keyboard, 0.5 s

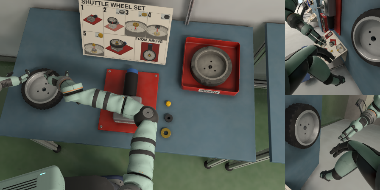R -360 1138 493, -1 61 79, -100 0 -2, 52, tips 13 7 104, 20 72 105, 5 72 105. L -530 1141 492, -1 62 79, -100 0 -2, 52, tips 13 -7 104, 18 -72 105, 4 -71 105. Base. Camera 1324, 0 95 33, 100 0 0

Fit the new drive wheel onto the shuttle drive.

B -5 32 0.6
